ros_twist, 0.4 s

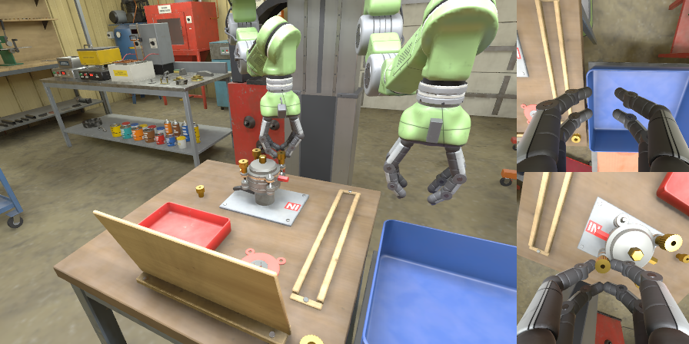R 361 31 957, 0 0 -100, 46 -89 0, 17, tips 18 -16 147, 18 17 147, -18 7 143, -18 -6 143. L 482 336 980, 0 0 -100, 0 100 0, 32, tips 18 24 146, 18 -24 146, -18 -24 146, -18 24 146. Base. Camera 975 296 1251, -78 -42 -47, -45 89 -5

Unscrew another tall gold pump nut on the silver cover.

right_twist: {linear: {x: 0.022, y: -0.019, z: 0.000}, angular: {x: 0.01, y: 0.00, z: 1.67}}
right_gripper: {position: 0.002}
right_thumb: {thumb_x: 0.000, thumb_y: -0.002, thumb_z: 0.000}
right_index: {index_x: 0.000, index_y: 0.003, index_z: 0.000}
right_middle: {middle_x: 0.000, middle_y: 0.003, middle_z: 0.002}
right_ring: {ring_x: 0.000, ring_y: -0.003, ring_z: 0.002}
left_twist: {linear: {x: 0.000, y: 0.000, z: 0.000}, angular: {x: 0.00, y: 0.00, z: 0.00}}
left_gripper: {position: 0.032}
left_thumb: {thumb_x: 0.000, thumb_y: 0.000, thumb_z: 0.000}
left_index: {index_x: 0.000, index_y: 0.000, index_z: 0.000}
left_middle: {middle_x: 0.000, middle_y: 0.000, middle_z: 0.000}
left_ring: {ring_x: 0.000, ring_y: 0.000, ring_z: 0.000}
cmd_vel: {linear: {x: 0.000, y: 0.000}, angular: {z: 0.000}}
